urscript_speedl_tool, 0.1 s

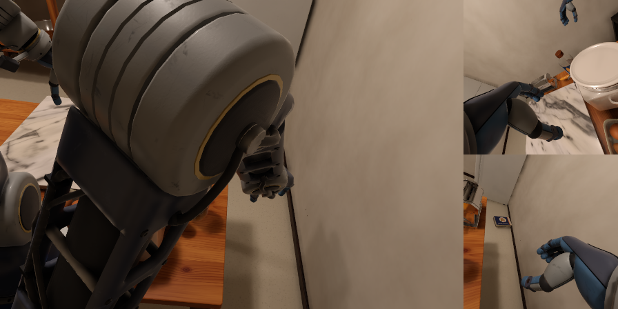R 141 500 460, -11 98 18, 76 -4 65, 49, tips 13 9 104, 18 71 105, 3 70 105, -10 71 102. L -292 401 598, 0 100 0, -89 0 -46, 63, tips 13 -1 104, 20 -77 105, 5 -77 105, -9 -34 55. Camera 1487, 9 66 75, 99 -13 0

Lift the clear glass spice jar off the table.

speedl(in_tool([0.032, 0.024, 0.081, -0.09, 0.43, 0.13]), a=5) # right
rq_move(97) # right
set_thumb([0.000, 0.000, 0.000]) # right
set_index([0.000, 0.000, 0.000]) # right
set_middle([0.000, 0.000, 0.000]) # right
set_ring([0.000, 0.000, 0.000]) # right
speedl(in_tool([0.073, -0.078, 0.013, 0.00, -0.01, 0.66]), a=5) # left
rq_move(53) # left
set_thumb([0.000, 0.000, 0.000]) # left
set_index([0.000, 0.000, 0.000]) # left
set_middle([0.000, 0.000, 0.000]) # left
set_ring([0.000, 0.000, 0.000]) # left
